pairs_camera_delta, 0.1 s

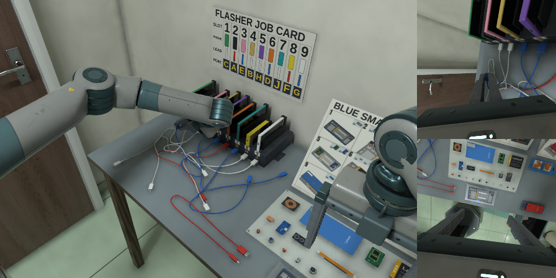R 229 199 488, 1 77 64, 77 40 -50, 128. L -101 -50 1085, -52 9 85, 65 69 32, 12. Base. Camera 756, -1 -77 -64

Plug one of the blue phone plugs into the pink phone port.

R: position x=+0 y=+0 z=+0 rotation rx=-0.1 ry=+0.0 rz=+0.0 | L: position x=+13 y=-3 z=-1 rotation rx=+3.1 ry=+3.1 rz=+11.2 grip=-12 | base forward=+0 left=+0 turn_left=+0.0
